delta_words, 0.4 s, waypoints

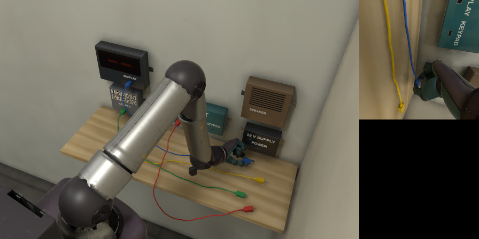R 245 950 819, 82 57 -6, 7 0 100, 4, tips 15 33 124, 16 60 125, 7 45 63, -10 42 57, -22 41 52. Base. Camera 990, 1 67 74, 100 -1 0

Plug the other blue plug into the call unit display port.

R left 66 up 75 away 9 ccw 25 close 4t501511496i502489496m500500500r500501499l501499500 B500500500
